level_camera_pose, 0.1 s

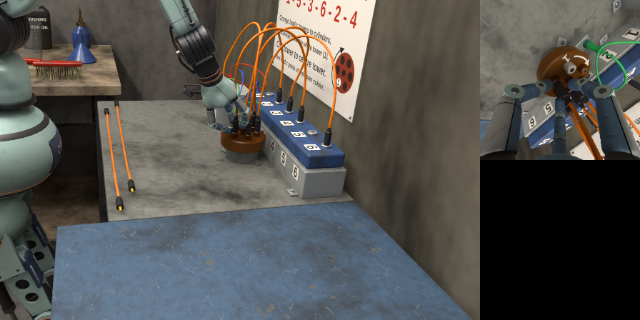R 20 443 1171, 41 86 31, 69 -51 51, 29, tips 0 -22 146, 19 11 146, -20 11 146. Base. Camera 552, 4 42 91, 100 -8 0
R505611543541586531569449551029t500500500i500500500m500500500 B500500500

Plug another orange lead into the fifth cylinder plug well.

R502609541540587529569451554020t500505498i493496497m507496497
